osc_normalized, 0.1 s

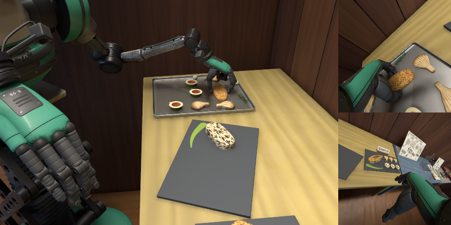R 465 -183 226, 0 0 -100, 100 0 0, 96, tips 15 -12 123, 21 106 124, 4 106 125, -13 107 122, -28 104 102. L 420 547 22, 0 0 -100, -86 -51 0, 47, tips 15 -16 124, 23 -78 125, 6 -78 125, -10 -40 63, -21 -39 57. Base. Camera 773 -359 504, -47 72 -51, 85 52 -4

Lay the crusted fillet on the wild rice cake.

[0.000, 0.000, 0.000, 0.000, 0.000, 0.000, -1.00, 0.000, 0.000, 0.000, 0.000, 0.000, 0.000, 0.000, 0.000, 0.000, 0.000, 0.000, 0.000, 0.000, 0.000, 0.000, -0.001, -0.007, 0.075, -0.001, 0.003, -0.014, 0.35, 0.000, 0.000, 0.000, 0.000, 0.000, 0.000, 0.000, 0.000, 0.000, 0.000, 0.000, 0.000, 0.000, 0.000, 0.000, 0.000, 0.000, 0.000]
